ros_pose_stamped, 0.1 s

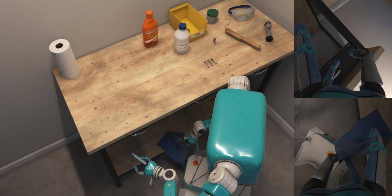R 260 -97 396, 26 28 -93, -17 -93 -32, 0, tips 0 -2 124, 80 0 120, 0 9 123, -83 0 119. L 498 236 742, 92 -23 -31, 25 97 2, 30, tips 0 22 123, 95 0 110, 0 -22 123, -95 0 110. Camera 240 684 2070, 20 -54 -82, -96 -29 -5
right_pose: {position: {x: 0.2600, y: -0.0972, z: 0.3962}, orientation: {x: -0.976, y: 0.104, z: -0.115, w: 0.154}}
right_gripper: {position: 0.0000}
right_thumb: {thumb_x: 0.0000, thumb_y: -0.0022, thumb_z: 0.1245}
right_index: {index_x: 0.0798, index_y: 0.0000, index_z: 0.1198}
right_middle: {middle_x: 0.0000, middle_y: 0.0093, middle_z: 0.1235}
right_ring: {ring_x: -0.0827, ring_y: 0.0000, ring_z: 0.1185}
left_pose: {position: {x: 0.4975, y: 0.2361, z: 0.7419}, orientation: {x: 0.107, y: 0.803, z: -0.067, w: 0.583}}
left_gripper: {position: 0.0303}
left_thumb: {thumb_x: 0.0000, thumb_y: 0.0220, thumb_z: 0.1230}
left_index: {index_x: 0.0950, index_y: 0.0000, index_z: 0.1097}
left_middle: {middle_x: 0.0000, middle_y: -0.0217, middle_z: 0.1233}
left_ring: {ring_x: -0.0950, ring_y: 0.0000, ring_z: 0.1097}

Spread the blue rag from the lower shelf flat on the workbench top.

right_pose: {position: {x: 0.2556, y: -0.0626, z: 0.4249}, orientation: {x: -0.978, y: 0.056, z: -0.094, w: 0.178}}
right_thumb: {thumb_x: 0.0000, thumb_y: 0.0168, thumb_z: 0.1115}
right_index: {index_x: 0.0745, index_y: 0.0000, index_z: 0.1225}
right_middle: {middle_x: 0.0000, middle_y: -0.0147, middle_z: 0.1075}
right_ring: {ring_x: -0.0785, ring_y: 0.0000, ring_z: 0.1209}
left_pose: {position: {x: 0.4978, y: 0.2360, z: 0.7419}, orientation: {x: 0.107, y: 0.803, z: -0.067, w: 0.583}}
left_gripper: {position: 0.0306}
left_thumb: {thumb_x: 0.0000, thumb_y: 0.0222, thumb_z: 0.1231}
left_index: {index_x: 0.0959, index_y: 0.0000, index_z: 0.1086}
left_middle: {middle_x: 0.0000, middle_y: -0.0213, middle_z: 0.1227}
left_ring: {ring_x: -0.0959, ring_y: 0.0000, ring_z: 0.1086}
